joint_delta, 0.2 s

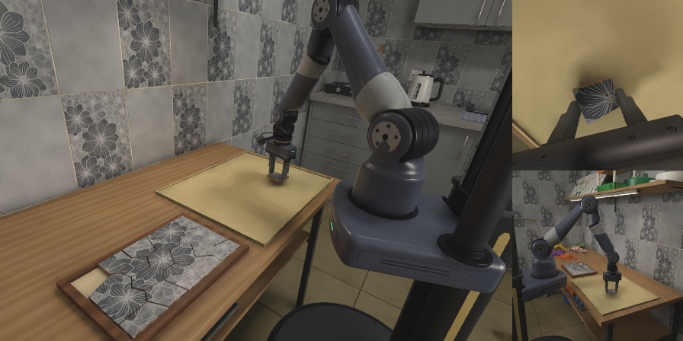R joints 48 52 96 0 31 -100, 343 -310 40, 0 0 -100, 79 -61 0, 55. Torso joints 525. Base. Camera 277 659 479, 14 -90 -41, -98 -19 8

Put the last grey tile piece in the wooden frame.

R453464527500510600494
